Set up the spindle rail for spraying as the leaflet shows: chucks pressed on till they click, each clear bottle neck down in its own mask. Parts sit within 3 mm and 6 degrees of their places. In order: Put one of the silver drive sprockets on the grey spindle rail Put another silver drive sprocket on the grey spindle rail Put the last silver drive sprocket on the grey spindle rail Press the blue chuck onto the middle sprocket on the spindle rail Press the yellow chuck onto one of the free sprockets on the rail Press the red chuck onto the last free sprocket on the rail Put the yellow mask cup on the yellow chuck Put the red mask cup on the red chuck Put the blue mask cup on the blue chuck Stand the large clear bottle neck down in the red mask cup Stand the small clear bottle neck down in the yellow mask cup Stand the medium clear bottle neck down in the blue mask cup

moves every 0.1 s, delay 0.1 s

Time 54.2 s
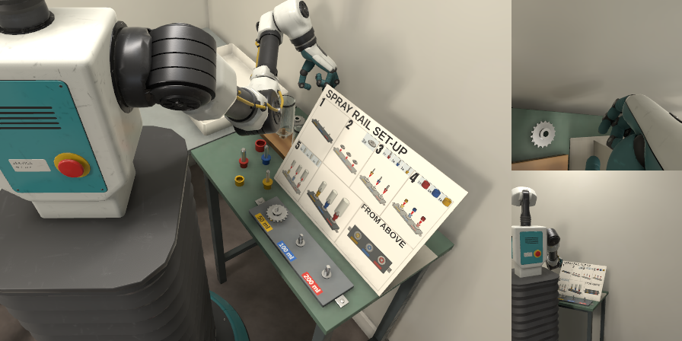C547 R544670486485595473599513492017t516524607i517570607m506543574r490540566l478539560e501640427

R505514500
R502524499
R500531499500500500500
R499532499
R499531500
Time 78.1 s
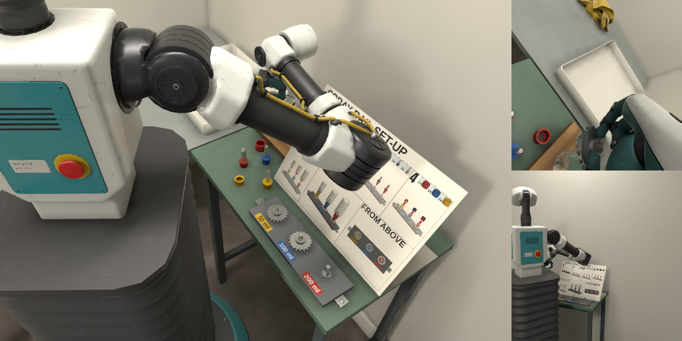C547 R511665473519598510428507569010t517529607i518563608m506545562r490543556l478542551e543625378

B499501497
B496503488
B492507475
B488511461
B484515449
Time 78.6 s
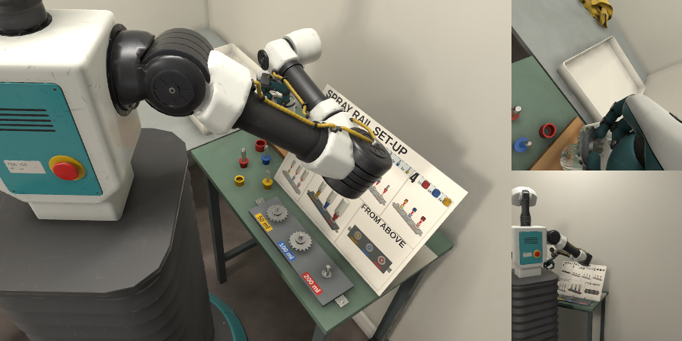C547 R515665468519598509432507573010t517529607i518563608m506545562r490543556l478542551e542625373

B480518438
B478520430
B477522424
B476523420
B475524419
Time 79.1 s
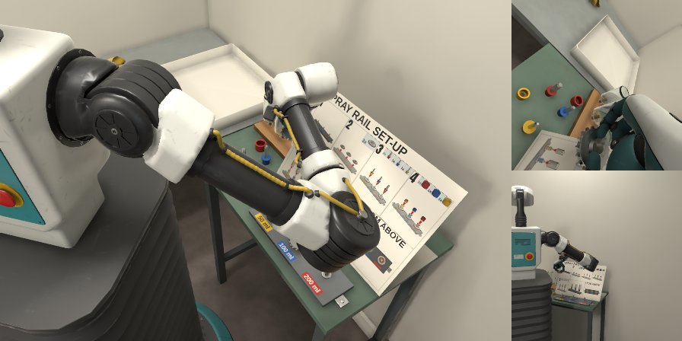C547 R524664434521598504451507587010t517529608i518563608m506545562r490543556l478542551e529625338

B476523421
B477521427
B479519432
B482517442
B485514452
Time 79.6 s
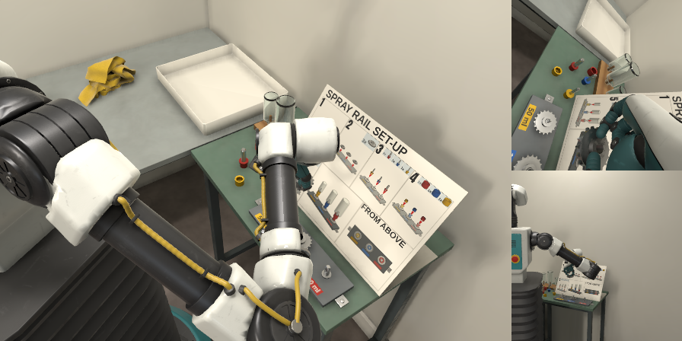C547 R525664395521598499475507597010t517529608i518563608m506545562r490543556l478542551e505625300

B489510465
Rt500504497 B493506479
Rt499502498i501495498m500500501
Rm500499502r500499502l500500501
Rm500499503l501499502
